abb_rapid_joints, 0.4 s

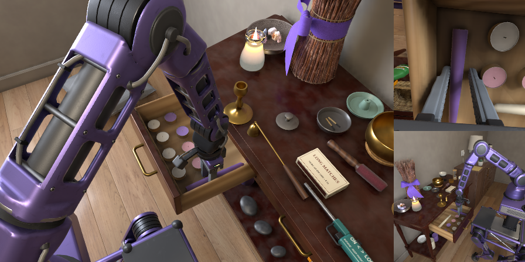R joints -27 52 -2 112 6 18 20, 414 187 653, -1 0 -100, 0 100 0, 30. Torso joints 47. Camera 205 -200 1451, 26 55 -80, 89 -45 -3
MoveAbsJ [-27.0,51.8,-2.0,111.6,6.0,17.5,20.0], vmax, fine, tool0;
g_MoveTo 30.4;
Set_torso [47.0];

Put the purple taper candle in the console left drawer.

MoveAbsJ [-27.0,49.7,-2.0,112.3,6.0,18.9,20.0], vmax, fine, tool0;
